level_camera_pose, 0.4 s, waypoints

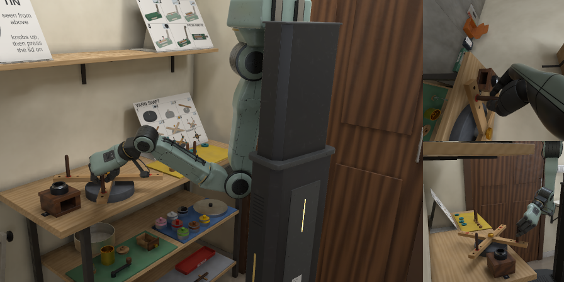R -370 557 1265, -27 74 62, -93 -3 -37, 2, tips 19 41 149, 21 72 151, 9 53 77, -14 51 68. Base. Camera 1504, 1 30 95, 100 -2 0
R408639566473574562407497463002t500500500i500500500m500500500r500500500 B500500500

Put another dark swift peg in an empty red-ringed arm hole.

R408639566473574562407497463012t500493500i499507500m500497505r500499506
